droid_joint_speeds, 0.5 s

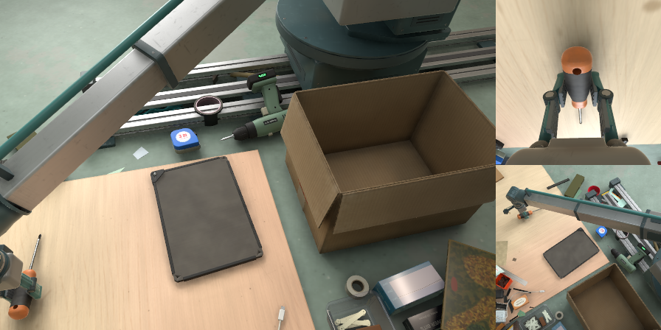R joints -34 74 292 292 -2 -75 125, 884 546 39, 0 -5 -100, 100 -2 0, 31. Torso joints 66. Base. Camera 513 907 785, -14 -61 -78, -98 22 1

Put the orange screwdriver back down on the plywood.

[0.00, -0.01, 0.002, 0.002, 0.03, 0.03, -0.01, 0.72, 0.000, 0.000, 0.000, 0.000]
